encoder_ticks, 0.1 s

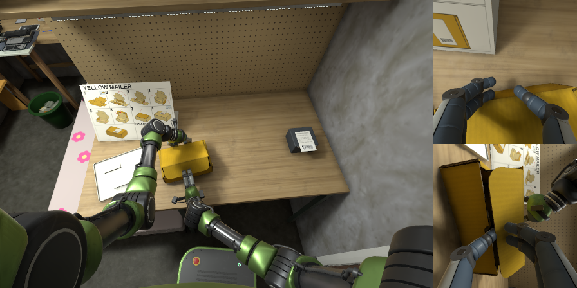R joints -59 1 70 -36 -44 59, 463 160 103, 92 34 -16, 15 6 99, 9, tips 0 -18 149, 12 8 144, -12 8 144. L joints 8 17 63 44 -69 70, 635 223 75, 32 4 -95, 12 -99 0, 29, tips 0 23 146, 12 -23 147, -12 -23 146. Torso joints 784. Base. Camera 98 6 975, 52 4 -86, 7 -100 0
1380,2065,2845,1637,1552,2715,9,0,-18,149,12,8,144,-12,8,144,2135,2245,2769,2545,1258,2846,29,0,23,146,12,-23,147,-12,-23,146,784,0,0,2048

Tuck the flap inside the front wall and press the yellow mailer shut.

1398,2083,2832,1685,1542,2664,0,0,3,140,12,1,143,-12,0,143,2135,2241,2770,2545,1246,2845,32,0,26,146,12,-23,146,-12,-23,146,784,0,0,2048
